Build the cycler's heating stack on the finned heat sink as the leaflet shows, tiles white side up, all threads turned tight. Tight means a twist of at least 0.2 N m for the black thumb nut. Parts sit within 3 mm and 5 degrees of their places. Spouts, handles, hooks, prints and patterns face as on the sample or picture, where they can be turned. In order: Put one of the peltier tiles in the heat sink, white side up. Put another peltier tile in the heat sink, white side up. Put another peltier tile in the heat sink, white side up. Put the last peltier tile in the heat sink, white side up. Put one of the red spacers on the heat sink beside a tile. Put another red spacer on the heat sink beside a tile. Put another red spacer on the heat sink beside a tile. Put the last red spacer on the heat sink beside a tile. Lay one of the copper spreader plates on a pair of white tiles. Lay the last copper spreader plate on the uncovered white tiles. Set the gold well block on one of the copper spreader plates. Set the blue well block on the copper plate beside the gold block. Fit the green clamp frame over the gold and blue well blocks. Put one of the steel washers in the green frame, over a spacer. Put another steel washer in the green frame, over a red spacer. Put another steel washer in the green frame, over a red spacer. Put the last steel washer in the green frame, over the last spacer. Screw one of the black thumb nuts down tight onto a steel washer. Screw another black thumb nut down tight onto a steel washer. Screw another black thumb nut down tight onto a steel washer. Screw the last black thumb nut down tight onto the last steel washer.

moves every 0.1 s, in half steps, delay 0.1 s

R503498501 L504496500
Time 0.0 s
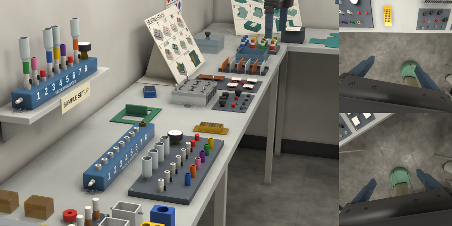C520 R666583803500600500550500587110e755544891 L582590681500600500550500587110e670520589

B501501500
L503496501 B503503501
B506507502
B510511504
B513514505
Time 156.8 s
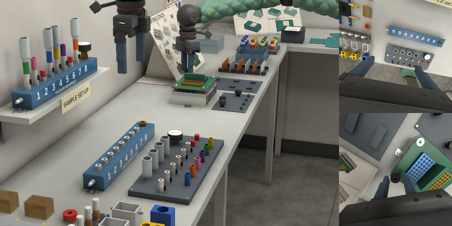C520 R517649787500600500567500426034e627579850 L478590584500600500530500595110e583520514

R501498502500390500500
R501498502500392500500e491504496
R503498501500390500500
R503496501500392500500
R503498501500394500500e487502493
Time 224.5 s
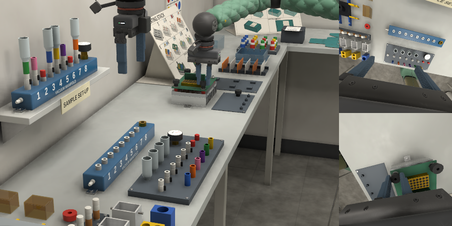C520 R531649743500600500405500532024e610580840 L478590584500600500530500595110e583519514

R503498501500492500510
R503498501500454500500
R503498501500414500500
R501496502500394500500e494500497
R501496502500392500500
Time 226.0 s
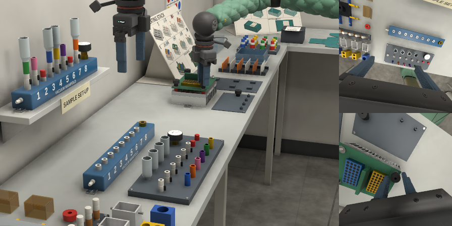C520 R531649743500600500557500417034e610580840 L478590584500600500530500595110e583519513

R501492502500392500500
R505500502500392500500e492500493
R503498501500392500500
R503496501500392500500
R503496501498392501500
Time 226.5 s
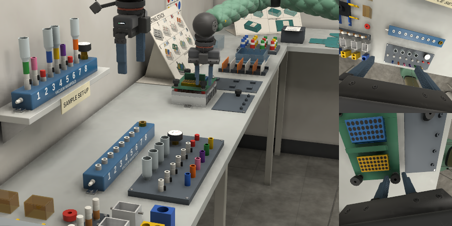C520 R531649743500600500600500505034e610579840 L478590584500600500530500595110e583520514

R503498501500392500500e494500497
R501498502500392500500
R501496502500394500500
R503498501500392500500e494502497
R503498501500394500500
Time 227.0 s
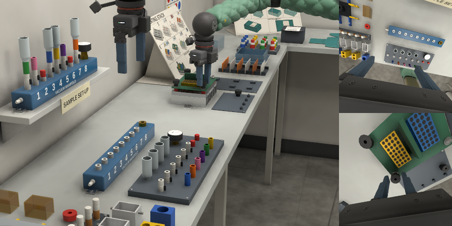C520 R531649743500600500547500588034e610579840 L478590584500600500530500595110e583519514

R503498501500392500500
R503498501500390500500e494502497
R503496501500394500500
R503496501500408500481
R503498501500482500500
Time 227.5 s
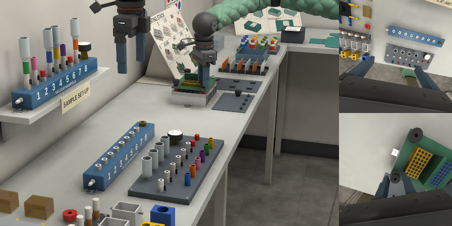C520 R531649743500600500450500587034e610579840 L478590584500600500530500595110e583519514

R503498501500566500500e494500497
R503498501500600500500
R503498501500608500500
R503498501500610500500
R503498501500610500500e494502497
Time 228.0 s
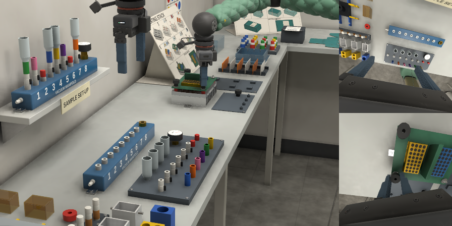C520 R531649743500600500514500599024e610579840 L478590584500600500530500595110e583519514

R503498501500606500500
R503498501500608500500
R503498501500610500500e493506495
R503498501500608500500
R503498501500606500500
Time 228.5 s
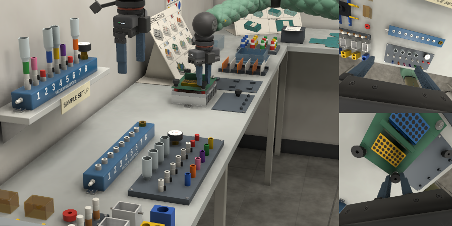C520 R531649743500600500592500539024e610579840 L478590584500600500530500595110e583519514

R503498501500606500500e493500495
R503498501500610500500 Le484496513
R503498501500608500500
R503498501500606500500
R503498501500608500500
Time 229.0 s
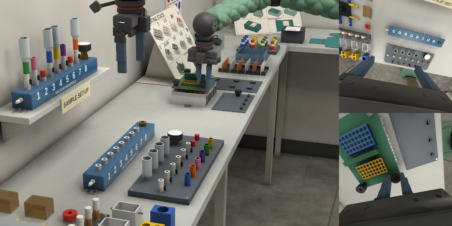C520 R531649743500600500581500442024e610578840 L478590584500600500530500595110e583519514

R503498501500608500500
R503498501500606500500
R501498502500610500500e494502497
R501498502498608501500
R501498502498608501500
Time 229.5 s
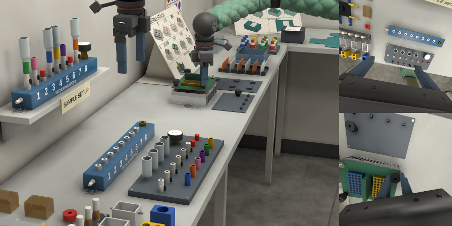C520 R531649743500600500492500400024e610579840 L478590584500600500530500595110e583520514

R501498502500608500500
R503498501500608500500e489502492
R503498501500610500500
R503498501500608500500
R503498501500610500500e494506497
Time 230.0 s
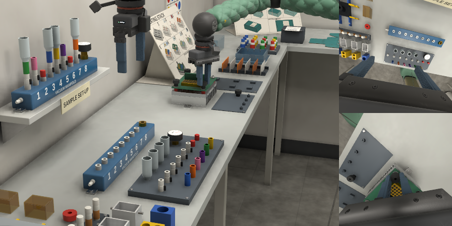C520 R531649743500600500411500455023e610580840 L478590584500600500530500595110e583519514

R503498501500608500500
R503498501500600500500
R503498501498562501500
Re493500495 Le485498515
R503498501500502500500
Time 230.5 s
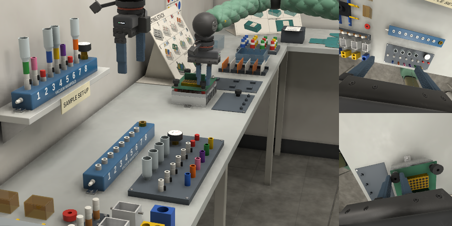C520 R531649743500600500405500532023e610580840 L478590584500600500530500595110e583518514

hold
R503498501500492500511
R503498501500454500500
R503498501500414500500
R503498501500396500500e493502495
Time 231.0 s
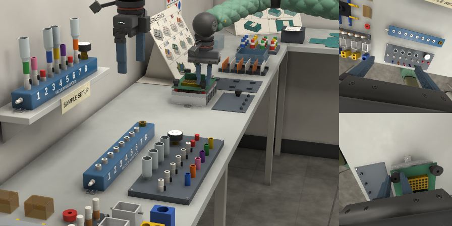C520 R531649743500600500400500509034e610580840 L478590584500600500530500595110e583518514

R503498501500392500500
R501496502500392500500
R501496502500392500500e494498497
R504498503500394500500
R503496501500392500500
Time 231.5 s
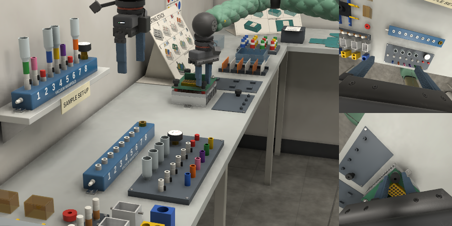C520 R531649743500600500440500420034e610580840 L478590584500600500530500595110e583519514

R503498501500392500500e494502497
R503498501498392501500
R503498501498390501500
R503498501500392500500e494500497
R503496501501394502500
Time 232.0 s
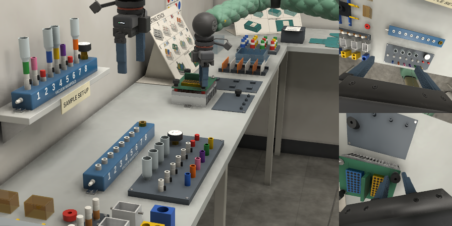C520 R531649743500600500538500408034e610579840 L478590584500600500530500595110e583519514

R503496501501392502500
R503498501500390500500e494502497
R501498502500390500500
R501498502500392500500
R503498501500392500500e494502497
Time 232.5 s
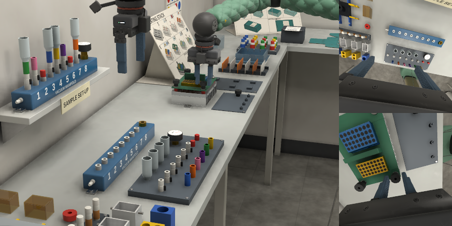C520 R531649743500600500599500484034e610579840 L478590584500600500530500595110e583519514

R503496501500390500500
R503496501500392500500
R503500501500392500500e494504497
R504498503500392500500
R503496501500392500500
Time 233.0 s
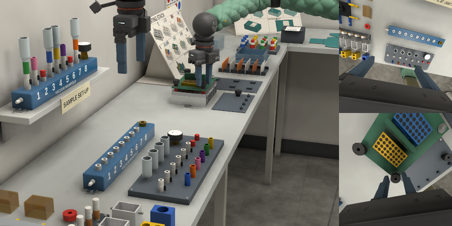C520 R531649743500600500564500577034e610579840 L478590584500600500530500595110e583519514

R503498501500392500500e494502497
R501498502500392500500
R503496501500392500500
R503498501500392500500e494502497
R503498501500406500481
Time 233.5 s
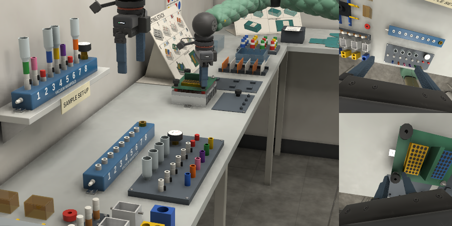C520 R531649743500600500468500595034e610578840 L478590584500600500530500595110e583519514

R503496501500484500500
R503498501500566500500
R503498501500602500500e494502497
R503498501500608500500
R503498501500610500500
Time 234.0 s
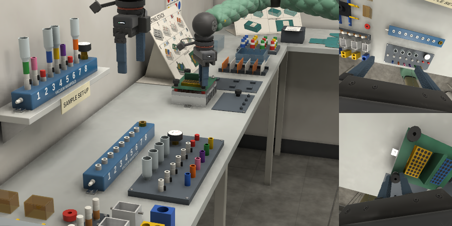C520 R531649743500600500493500600023e610578840 L478590584500600500530500595110e583519514

R503498501500608500490
R503498501500610500500e494504497
R503498501500608500500
R503498501500608500500
R503498501500610500500e493502495
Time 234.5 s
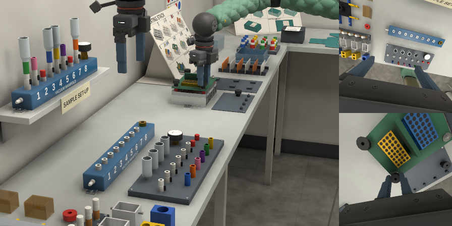C520 R531649743500600500582500557023e610580840 L478590584500600500530500595110e583518514

R503498501500606500500
R503498501500608500500
R503498501500606500500
R503498501500610500500e494500497
R503498501500608500500
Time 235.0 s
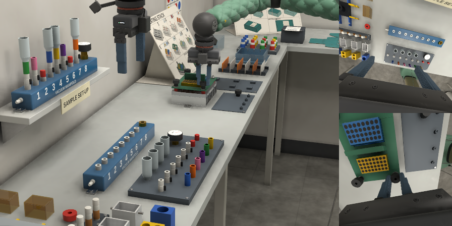C520 R531649743500600500591500460023e610579840 L478590584500600500530500595110e583519514

R503498501500608500500
R503498501500610500500
R503498501500610500500e491504496
R503498501500608500500 Le482494510
R503498501500608500500e494504497
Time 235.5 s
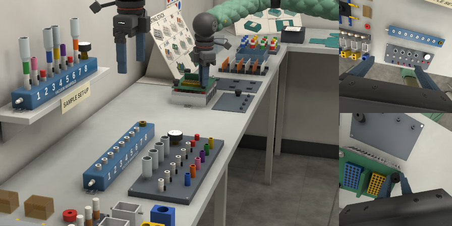C520 R531649743500600500512500401023e610580840 L478589584500600500530500595110e583518514

R501498502500608500500
R503498501500610500500
R503498501500610500500e494504497
R503498501500608500500
R503498501500606500500
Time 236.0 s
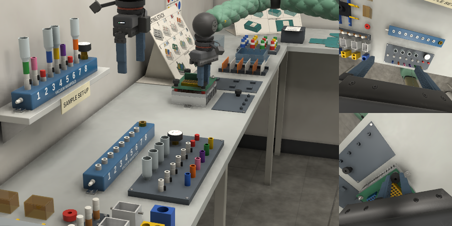C520 R531649743500600500421500439023e610580840 L478590584500600500530500595110e583519514

R503498501498608501500e493506495
R503498501498608501500
R503498501500598500500e493504495
R503498501500564500500
hold
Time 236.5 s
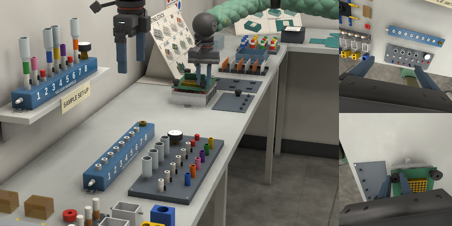C520 R531649743500600500404500529023e610581840 L478590584500600500530500595110e583520514

hold
hold
R503498501500454500511
R503498501500408500500e494502497
R503498501500394500500
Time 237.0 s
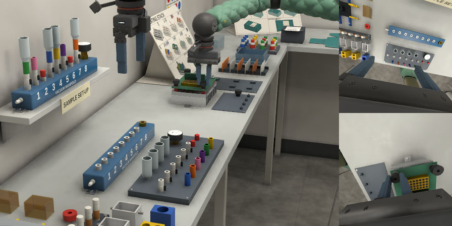C520 R531649743500600500400500510023e610580840 L478590584500600500530500595110e583519514

R503498501500392500500
R502498504500392500500e493502495
R502496504498392501500
R503496501498390501500
R503498501500392500500e489500492
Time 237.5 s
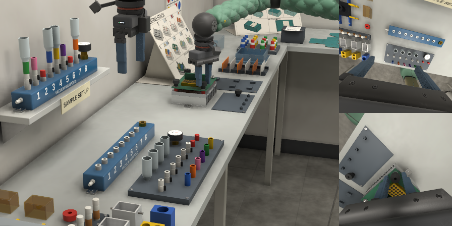C520 R531649743500600500440500420034e610581840 L478590584500600500530500595110e583519514

R503498501501394502500 Le484496513
R503498501501392502500e493498495
R504500500500392500500
R500492500500392500500
R504500503500392500500
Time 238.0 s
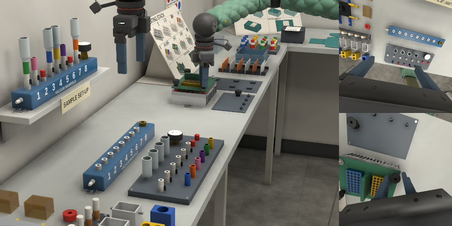C520 R531649743500600500538500407034e610580840 L478590584500600500530500595110e583519514

R504498503500392500500e493502495
R503498501500390500500
R503496501500392500500
R503498501500390500500e493502495
R501498502500394500500
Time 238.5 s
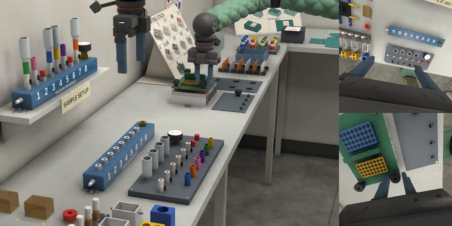C520 R531649743500600500599500485034e610579840 L478590584500600500530500595110e583519514

R503498501500392500500
R503496501500392500500e494500497
R503496501500390500500
R503496501500390500500
R503500501500392500500e493502495
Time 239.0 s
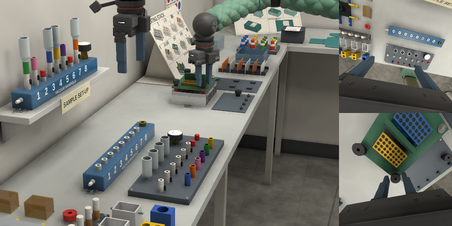C520 R531649743500600500564500577034e610579840 L478590584500600500530500595110e583518514

R501498502500392500500
R501496502500392500500
R503496501500392500500e494500497
R504498503500390500500
R503496501500408500481
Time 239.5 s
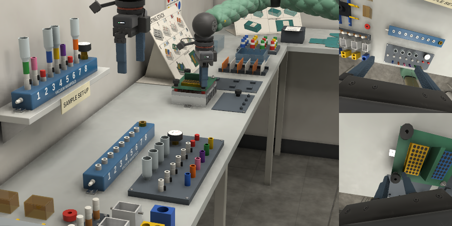C520 R531649743500600500466500594034e610578840 L478590584500600500530500595110e583519514

R503498501500484500500
R503498501500562500500e494502497
R503498501500600500500
R503498501500606500500
R503498501500606500500e494506497
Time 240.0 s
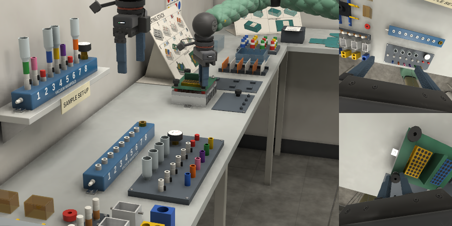C520 R531649743500600500492500600024e610579840 L478590584500600500530500595110e583519514

R503498501500604500500
R503498501500604500500
R503498501500606500500e494504497
R503498501500608500500
R503498501500604500500
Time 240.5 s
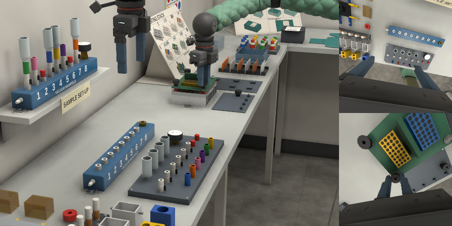C520 R531649743500600500579500561024e610579840 L478590584500600500530500595110e583519514

R503498501500606500500e494504497
R503498501500604500500
R503498501500608500500
R503498501500604500500e494504497
R503498501500604500500
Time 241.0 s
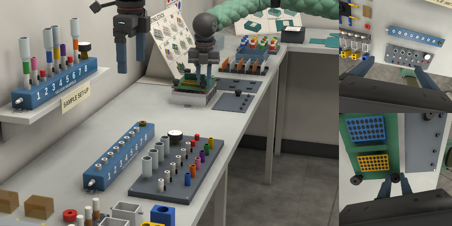C520 R531649743500600500594500467024e610579840 L478590584500600500530500595110e583519514

R503498501500608500500
R503498501498608501500e492504493
R503498501498606501500
R503498501500606500500
R503498501500604500500
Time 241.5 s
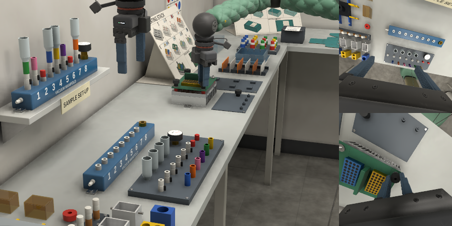C520 R531649743500600500524500403024e610580840 L478590584500600500530500595110e583519514

R503498501500592500500e494504497
R503498501500574500500
R503498501500568500500
R501498502498562501500
R501498502498538501500
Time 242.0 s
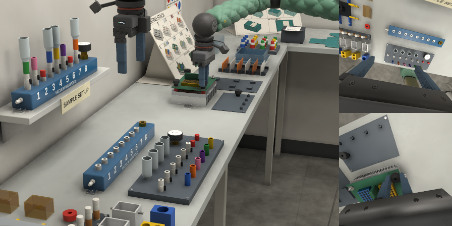C520 R531649743500600500450500413024e610581840 L478590584500600500530500595110e583519514

R503498501500514500500
hold
R503498501
R503498501500502500511
hold
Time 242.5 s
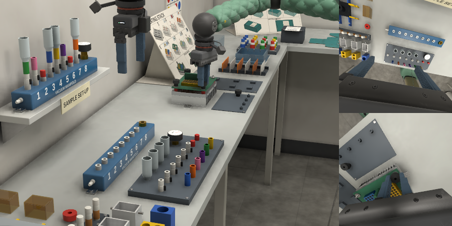C520 R531649743500600500442500419031e610581840 L478590584500600500530500595110e583519514

hold
hold
R504498503500494500500
R503496501500454500500e494496497
R503494501500412500500
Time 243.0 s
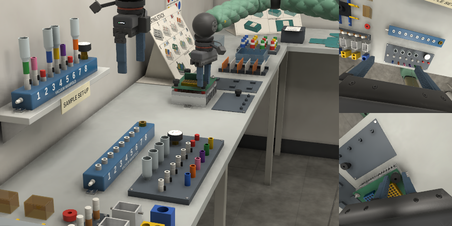C520 R531649743500600500453500412034e610580840 L478590584500600500530500595110e583519514

R503494501500392500500
R503496501500390500500e494500497
R501494502498390501500
R501492502498392501500
R504494503501390502500e492498493
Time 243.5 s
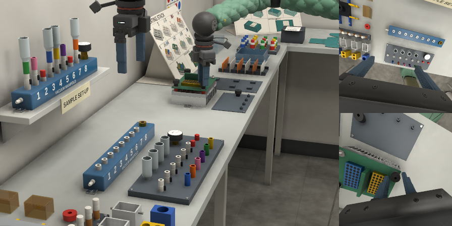C520 R530648743500600500552500415034e610580840 L478590584500600500530500595110e583519514

R503494501501392502500
R503494501500390500500
R503492501500398500500
R504484503500434500500e493496495
R507476505500472500504e500486500
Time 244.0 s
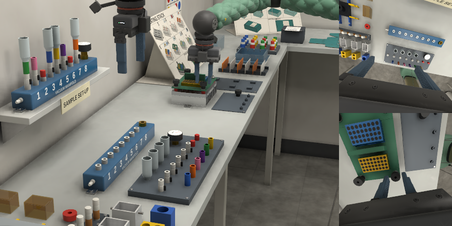C520 R531646743500600500599500487034e611578840 L478590584500600500530500595110e583519514

R519476514500484500500
R533484523500480500500
R539486529500472500500
R544496535500466500500
R547502536500464500500
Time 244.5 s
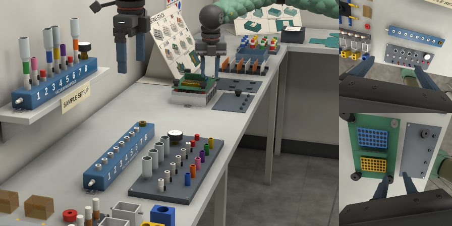C520 R539643749500600500599500511038e620577846 L478590584500600500530500595110e583519514

R548506538500464500500
R547508536499464498500
R547510536499464498500
R547514536500464500500e546506521
R547516536500464500500
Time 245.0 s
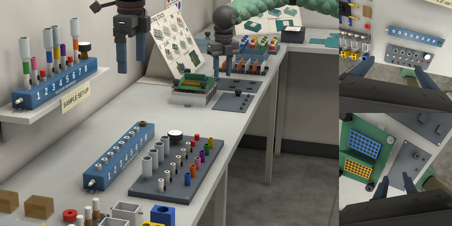C520 R551646759500600500590500545038e635579853 L478590584500600500530500595110e583519514

R547520536500464500500
R547524536500466500500
R544526535500468500500
R540530531500470500500
R532534526500474500500
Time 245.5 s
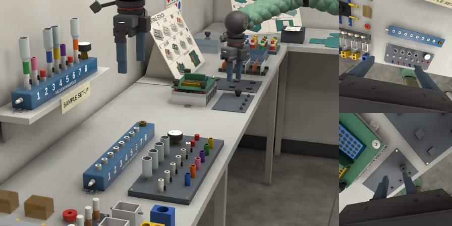C520 R563653768500600500571500571038e650582859 L478590584500600500530500595110e583519514

R524532519500482500500
R515526510500490500500
R507516505500496500500e495500498
R505508502e492498498
hold
